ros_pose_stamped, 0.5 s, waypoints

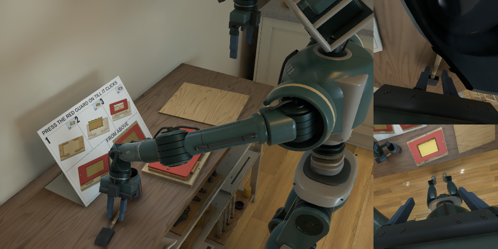R 288 18 499, 0 0 -100, 0 -100 0, 110. L 515 422 25, -9 42 -90, -98 -19 0, 30. Base. Camera -108 1074 999, 40 -71 -58, -87 -49 0
right_pose: {position: {x: 0.2877, y: 0.0178, z: 0.4992}, orientation: {x: -1.000, y: 0.000, z: 0.000, w: 0.000}}
right_gripper: {position: 0.1100}
left_pose: {position: {x: 0.5146, y: 0.4217, z: 0.0252}, orientation: {x: -0.753, y: 0.620, z: 0.172, w: 0.140}}
left_gripper: {position: 0.0295}
base: {forward: 0.0000, left: 0.0000, turn_left: 0.000}

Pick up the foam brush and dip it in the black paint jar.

right_pose: {position: {x: 0.2876, y: 0.0180, z: 0.4993}, orientation: {x: -1.000, y: 0.000, z: 0.000, w: 0.000}}
left_pose: {position: {x: 0.5148, y: 0.4226, z: 0.0092}, orientation: {x: -0.753, y: 0.620, z: 0.172, w: 0.140}}
base: {forward: 0.0000, left: -0.0001, turn_left: 0.000}
